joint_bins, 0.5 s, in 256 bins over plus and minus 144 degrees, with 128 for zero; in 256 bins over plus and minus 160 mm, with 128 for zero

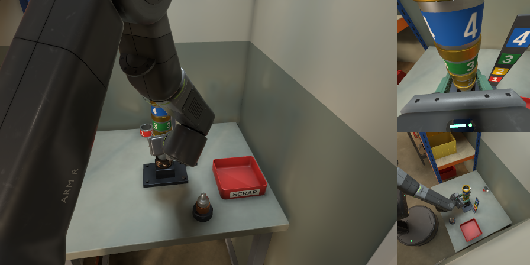R joints 31 53 83 97 40 53, 663 -190 141, 83 24 -50, 28 -96 0, 54. Torso joints 476. Base. Camera 18 -216 605, 82 -10 -56, -11 -99 3

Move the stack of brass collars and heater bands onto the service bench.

126 118 128 117 127 144 102 128 128 128 128
